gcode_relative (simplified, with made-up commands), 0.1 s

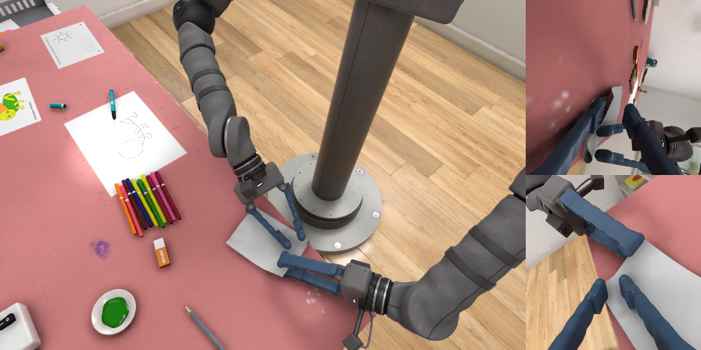R 561 71 25, 24 76 -60, 80 -51 -33, 18. L 620 95 31, 11 -94 -32, 4 -32 95, 28. Camera 842 165 696, -48 -29 -83, -53 85 1

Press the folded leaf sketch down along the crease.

T1 G91 G1 X-1.1 Y-0.9 Z-0.5 A0.2 B0.5 C1.7 S10.9
T2 G91 G1 X0.0 Y0.0 Z0.0 A0.0 B0.0 C0.0 S29.4
